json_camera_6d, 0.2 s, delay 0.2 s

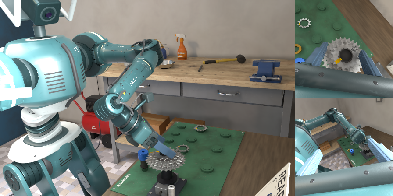R -285 -27 578, 74 -9 67, 67 26 -70, 110. L 52 140 771, 72 56 41, 28 30 -91, 76. Base. Camera 536, -7 -94 -33
{"right": {"position": [-0.285, -0.027, 0.578], "rotation": [0.108, -0.963, -0.249, 0.666, 0.256, -0.701], "gripper": 0.110}, "left": {"position": [0.052, 0.140, 0.771], "rotation": [0.632, -0.772, -0.065, 0.277, 0.303, -0.912], "gripper": 0.076}, "base": [0.000, 0.000, 0.000]}

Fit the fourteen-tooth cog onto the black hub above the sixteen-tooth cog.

{"right": {"position": [-0.285, -0.027, 0.578], "rotation": [0.108, -0.963, -0.249, 0.666, 0.256, -0.701], "gripper": 0.110}, "left": {"position": [0.080, 0.102, 0.831], "rotation": [0.638, -0.765, -0.095, 0.233, 0.309, -0.922], "gripper": 0.071}, "base": [0.000, 0.000, 0.000]}
